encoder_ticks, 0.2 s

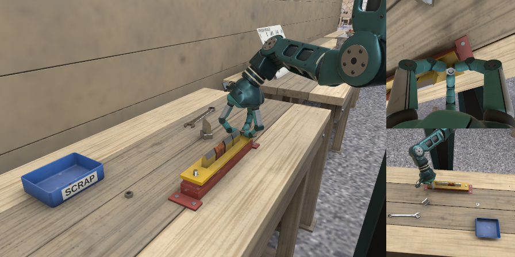R joints 60 -10 102 38 -79 107, 268 -196 48, 0 0 -100, -99 -16 0, 19, tips 0 -18 136, 16 9 136, -15 9 136. Torso joints 811. Base. Camera 301 563 389, 13 -91 -40, -99 -15 1
2734,1936,3209,2480,1150,3268,19,0,-18,136,16,9,136,-15,9,136,811,0,0,2048

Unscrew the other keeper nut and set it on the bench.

2685,1889,3249,2368,1341,3560,12,0,-14,135,12,7,134,-11,7,134,811,0,0,2048
